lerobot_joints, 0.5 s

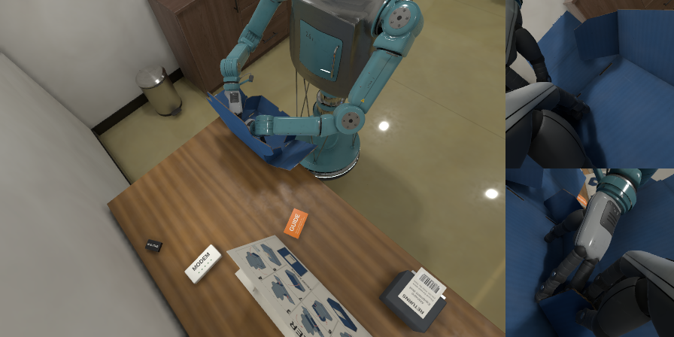R joints 28 26 -31 108 39 -64 -23, 503 -112 65, 26 -1 -97, 54 83 14, 0, tips 14 39 122, 21 51 124, 2 49 124. L joints 52 10 -57 71 69 -65 -50, 480 -27 15, 1 -2 -100, 0 100 -2, 96, tips 16 8 123, 21 -105 124, 4 -107 125. Torso joints 302. Base. Camera 821 547 960, -21 -43 -88, -74 66 -14
{"right_j1.pos": 28.0, "right_j2.pos": 25.8, "right_j3.pos": -31.2, "right_j4.pos": 107.7, "right_j5.pos": 38.7, "right_j6.pos": -63.7, "right_j7.pos": -23.1, "right_grip.pos": 0, "right_thumb_x.pos": 13.7, "right_thumb_y.pos": 38.7, "right_thumb_z.pos": 122.4, "right_index_x.pos": 21.0, "right_index_y.pos": 50.5, "right_index_z.pos": 124.3, "right_middle_x.pos": 2.3, "right_middle_y.pos": 49.5, "right_middle_z.pos": 123.5, "left_j1.pos": 52.2, "left_j2.pos": 10.3, "left_j3.pos": -57.0, "left_j4.pos": 71.4, "left_j5.pos": 69.2, "left_j6.pos": -65.3, "left_j7.pos": -49.5, "left_grip.pos": 100, "left_thumb_x.pos": 16.1, "left_thumb_y.pos": 8.1, "left_thumb_z.pos": 122.7, "left_index_x.pos": 21.1, "left_index_y.pos": -105.3, "left_index_z.pos": 124.4, "left_middle_x.pos": 4.1, "left_middle_y.pos": -106.6, "left_middle_z.pos": 125.1, "t1.pos": 301.8, "forward.pos": 0.0, "left.pos": 0.0, "turn_left.pos": 0.0}

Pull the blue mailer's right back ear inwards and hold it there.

{"right_j1.pos": 27.8, "right_j2.pos": 25.5, "right_j3.pos": -31.4, "right_j4.pos": 106.9, "right_j5.pos": 39.0, "right_j6.pos": -63.2, "right_j7.pos": -23.3, "right_grip.pos": 0, "right_thumb_x.pos": 19.8, "right_thumb_y.pos": 70.7, "right_thumb_z.pos": 105.4, "right_index_x.pos": 18.8, "right_index_y.pos": 29.4, "right_index_z.pos": 112.3, "right_middle_x.pos": 4.9, "right_middle_y.pos": 39.6, "right_middle_z.pos": 117.8, "left_j1.pos": 52.2, "left_j2.pos": 18.9, "left_j3.pos": -54.2, "left_j4.pos": 87.5, "left_j5.pos": 68.7, "left_j6.pos": -70.8, "left_j7.pos": -38.3, "left_grip.pos": 100, "left_thumb_x.pos": 15.9, "left_thumb_y.pos": 10.3, "left_thumb_z.pos": 123.9, "left_index_x.pos": 21.1, "left_index_y.pos": -106.0, "left_index_z.pos": 124.2, "left_middle_x.pos": 4.9, "left_middle_y.pos": -105.9, "left_middle_z.pos": 125.8, "t1.pos": 301.4, "forward.pos": -0.1, "left.pos": 0.0, "turn_left.pos": 0.0}
